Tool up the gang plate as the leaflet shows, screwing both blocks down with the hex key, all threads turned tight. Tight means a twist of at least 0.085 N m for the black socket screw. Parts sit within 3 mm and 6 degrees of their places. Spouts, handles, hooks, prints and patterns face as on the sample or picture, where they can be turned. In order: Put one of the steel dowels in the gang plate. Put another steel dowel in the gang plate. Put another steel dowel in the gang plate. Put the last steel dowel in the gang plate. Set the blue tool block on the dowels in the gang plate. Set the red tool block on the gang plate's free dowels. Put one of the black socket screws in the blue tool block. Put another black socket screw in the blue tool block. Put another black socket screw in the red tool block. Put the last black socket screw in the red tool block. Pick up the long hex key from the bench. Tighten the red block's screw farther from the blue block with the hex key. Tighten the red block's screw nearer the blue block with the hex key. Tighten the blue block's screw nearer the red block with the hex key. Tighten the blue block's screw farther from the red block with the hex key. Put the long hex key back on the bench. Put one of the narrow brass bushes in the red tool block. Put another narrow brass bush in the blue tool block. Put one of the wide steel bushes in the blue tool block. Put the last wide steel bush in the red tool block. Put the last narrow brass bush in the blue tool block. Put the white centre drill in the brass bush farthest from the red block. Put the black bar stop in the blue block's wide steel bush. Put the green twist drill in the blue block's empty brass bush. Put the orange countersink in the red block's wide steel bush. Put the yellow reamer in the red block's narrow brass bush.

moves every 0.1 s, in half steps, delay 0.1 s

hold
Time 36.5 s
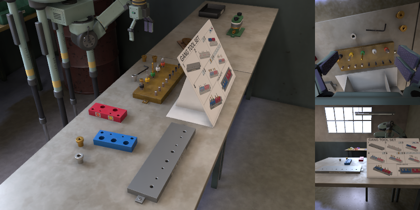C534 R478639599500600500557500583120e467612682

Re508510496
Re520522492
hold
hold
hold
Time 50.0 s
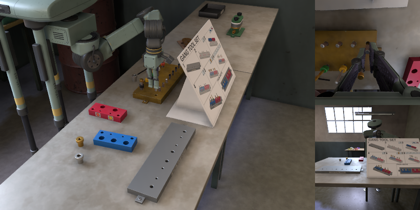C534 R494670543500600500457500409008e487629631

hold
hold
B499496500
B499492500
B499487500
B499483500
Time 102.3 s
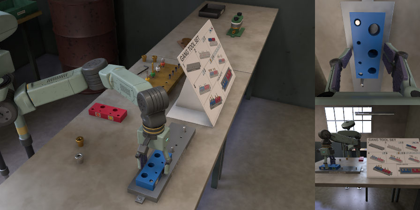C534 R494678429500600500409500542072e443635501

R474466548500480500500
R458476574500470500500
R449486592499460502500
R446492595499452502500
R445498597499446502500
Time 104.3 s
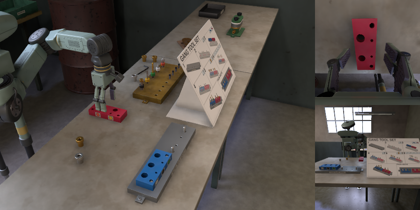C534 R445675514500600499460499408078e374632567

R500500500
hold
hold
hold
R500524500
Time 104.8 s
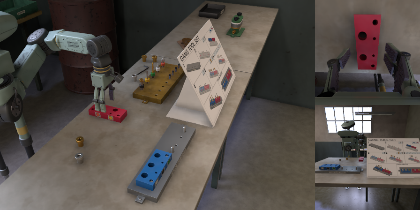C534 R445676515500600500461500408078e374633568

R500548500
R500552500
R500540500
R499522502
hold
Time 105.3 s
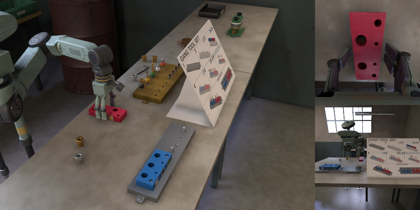C534 R445686515500600500461500408078e373637569

hold
R500498500500500500460
R500500500500500500460
R500500500500500500460
R500500500500500500460
R500500500500500500460
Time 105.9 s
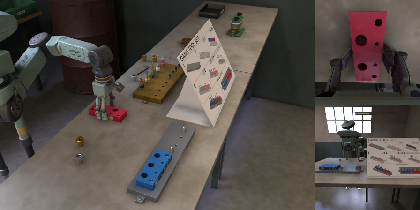C534 R445686515500600500461500408063e373637569

R500500500500500500460
R500500500500500500490
R500500500500500500490
R500500500500500500490
hold
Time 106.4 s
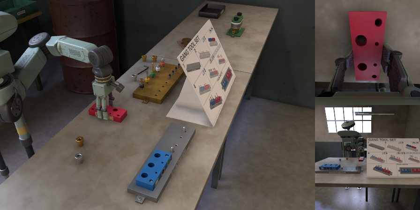C534 R445686515500600500461500408057e373637569

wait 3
R503482497
R512464492500496500500
R535454475500482500500
R560452458500468500500
R578460444500454500500
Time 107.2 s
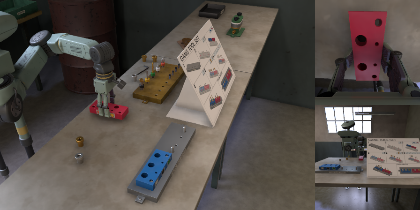C534 R448681513500600500466500406057e377634567

R587468438501446498500
R588474437501438498500
R587476438501434498500e585470442
R587478438501432498500e589498444
R589480437499430497500e587500438
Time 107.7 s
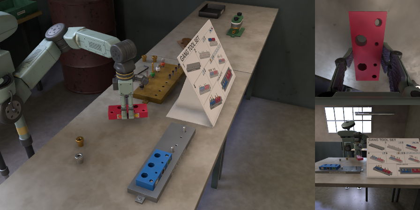C534 R470673497499600500516500401057e401622553

R587482438499430497500e576490432
R588480437501432498500
R589482437501436498500
R589484439501440498500
R586490440501444498500
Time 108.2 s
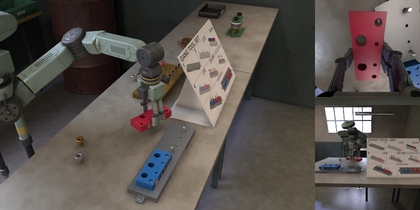C534 R494669480499600500571501430057e422620533

R584498441501452498500
R563514457501470498500
R536526477501486496500
R515520493
hold
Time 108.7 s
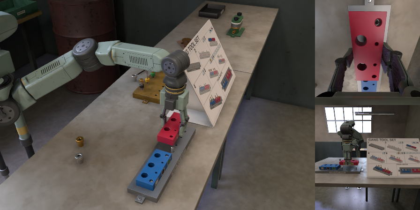C534 R511671467499600500591501458057e435623514

hold
hold
R500502500
R498510499
R498514499
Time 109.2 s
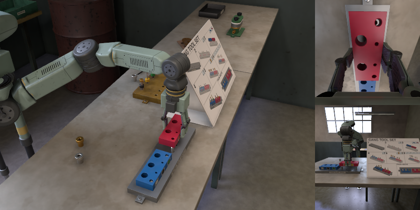C534 R512673467500600500591500459057e435624514

R500510500
R500508500
R500506500
R499506502
hold
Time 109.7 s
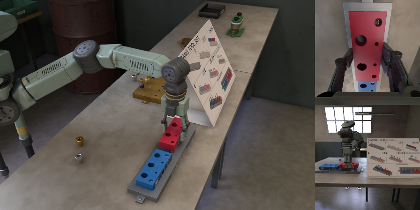C534 R512676467500600501591500459057e435625514

R500496500
hold
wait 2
R500502500
R500512500
R499518502
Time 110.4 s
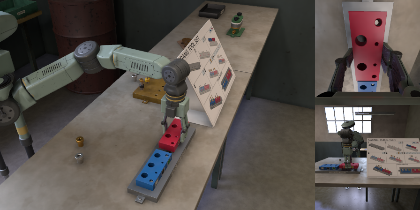C534 R512678467500600500591500459057e436625515

R500518500500500500500
R500516500
R500512500
R500512500
hold
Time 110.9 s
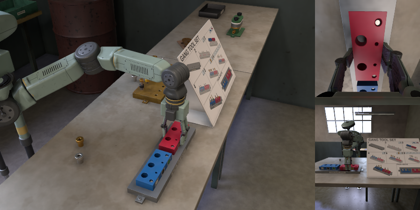C534 R512681467500600500591500459057e436627516

hold
R499508502
R499506502500500500514
hold
hold
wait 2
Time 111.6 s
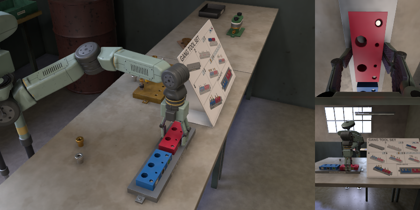C534 R512682467500600500591500459071e436627516

hold
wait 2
R500484500
R498468499
R495454502
R486452508
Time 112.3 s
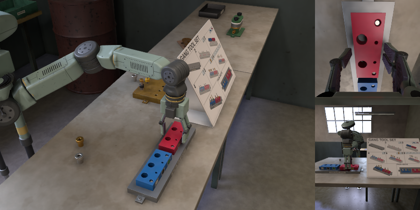C534 R511677467500600500591500459072e435626516

R462450522
R437450538
R420454549e450488577
R418462555499500502500e444498582
R424468566e439490573
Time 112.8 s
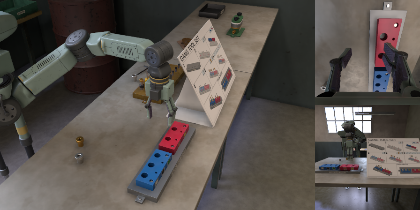C534 R495664477501600500591499459072e424619531

R432464575
R443464584e444502560
R455466592e451520558
R466472598e454518549
R471478600
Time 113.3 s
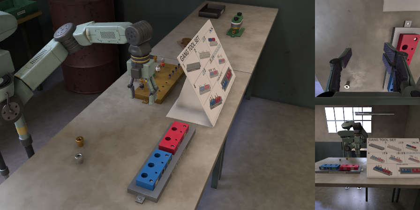C534 R482655497501600500591499459072e411619544

R481496580
R488514555
R493516530
hold
hold
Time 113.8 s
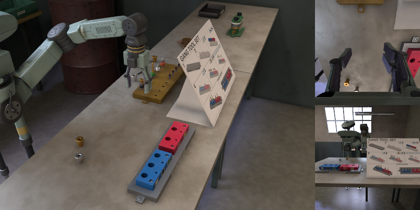C534 R478656513500600500591500459072e401621552

hold
hold
hold
Re507514503
Re513526505
hold
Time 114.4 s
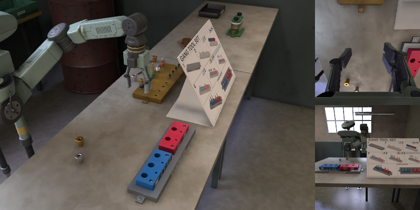C534 R478655513500600500591500458072e403624553

hold
hold
B500501500
B502506500
B504513500
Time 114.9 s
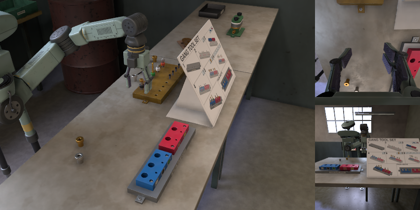C534 R478655513500600500591500459072e403625553

B506520500
B507526501
B509531501
B510536501
B511540501
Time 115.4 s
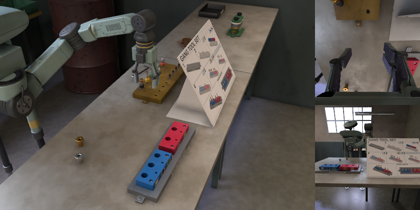C534 R488655525500600500591500459072e413625565

B511541501
B512541501
B511538500
B510535500
B509531501
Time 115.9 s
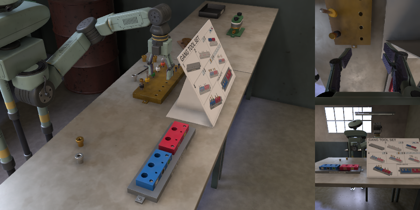C534 R501656541500600500591500459072e425625579

B507526501
B506519500
B504512500
B501505500
hold
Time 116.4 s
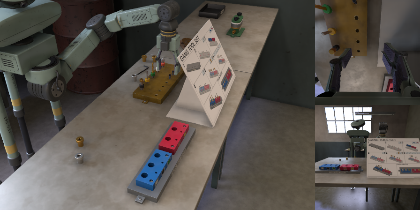C534 R509656550500600500591500459072e433625589

hold
hold
hold
hold
R502508522500500500460
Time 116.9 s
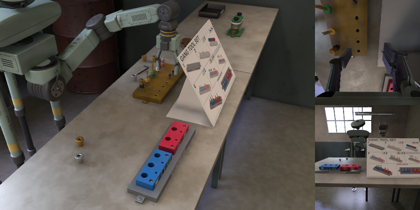C534 R508656549500600500591500459072e433625589

R505518549500500500460
R507530573500500500460
R507536584500500500460e470502519
R508542586500500500466e470500517
R508544586
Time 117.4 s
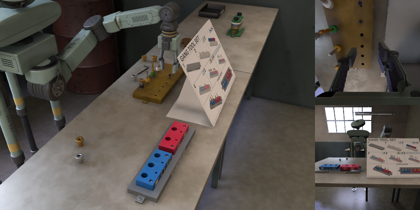C534 R510662565500600500591500459044e429627593

R508548565
R506542543
R501524520
R500508506
hold
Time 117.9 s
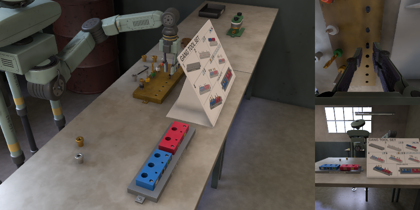C534 R511672578500600500591500459023e425631596

hold
hold
hold
R499500497
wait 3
R500512500
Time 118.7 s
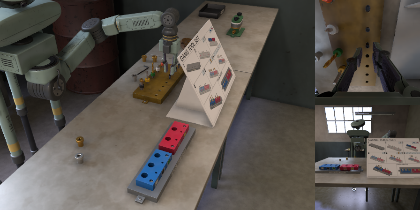C534 R511672577500600500591500459023e425631596

R500526500500502500500
R500530500
R500524500
R500514500
hold
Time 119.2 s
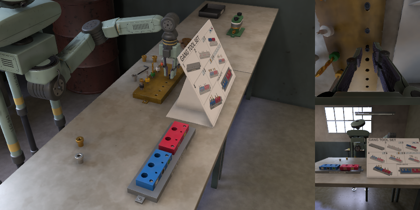C534 R511677577500600500591500458023e425634597

hold
R500498500501500498476
hold
hold
hold
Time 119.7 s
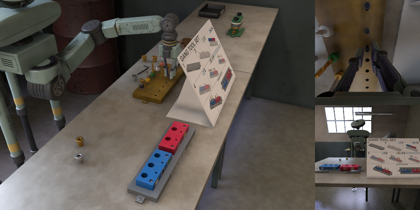C534 R511677577501600500591499458013e425634597

hold
hold
hold
hold
hold
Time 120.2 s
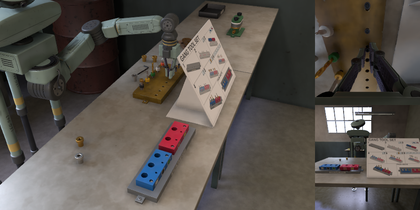C534 R511677577501600500591499458008e425634597

hold
R500484500
R499466497
R494456487500502500500
R486456474501506503500
R474464443501512503500
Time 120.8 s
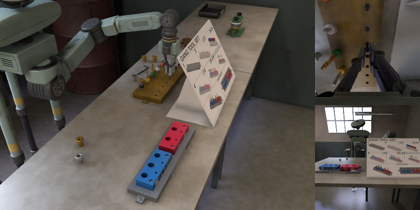C534 R511672576501600500591499458008e425631596

R461474415500518500500
R453484403500524500500
R451490401499526502500
R450494398497528501500
R450496394497530501500
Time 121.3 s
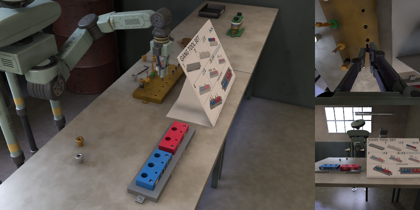C534 R501665556501600501582500443008e423626595

R449496396499534502500e519498490
R451496396499534502500e526500486
R455496398497534501500
R456496394497536501500
R461496392499538502500
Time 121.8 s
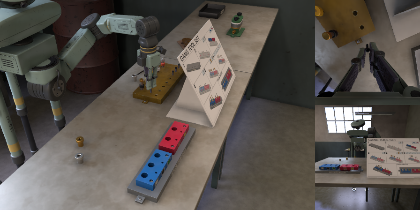C534 R488664529501600501562500421008e428625592

R469498388499538502500
R479496385499538502500
R487496386498538499500
R497496388498538499500
R505496389497538501500
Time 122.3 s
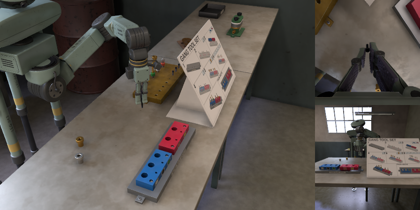C534 R480663499500600501531501405008e443620579

R514496388499536502500e573500412
R520496388498536499500
R523498387498536499500
R523496391499534497500
R525496388498532499500
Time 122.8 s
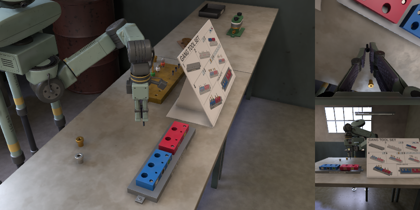C534 R484662470499600501498501400008e461619555

R526496390498530499500
R526498390498530499500
R526500390499528497500
R525506392499526497500
R524512396499522497500
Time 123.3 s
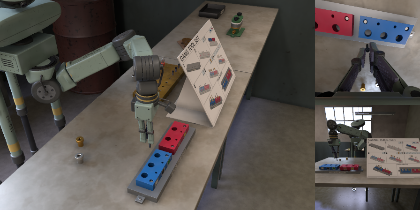C534 R490661437499600501468501405008e470621519

R519524420498516499500
R514532450498508499500
R510524478
R505512493499500497500
hold
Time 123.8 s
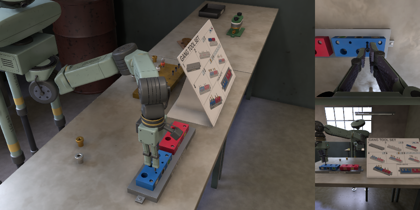C534 R494667422499600501458500409008e471624507

hold
hold
hold
R501498503
hold
hold
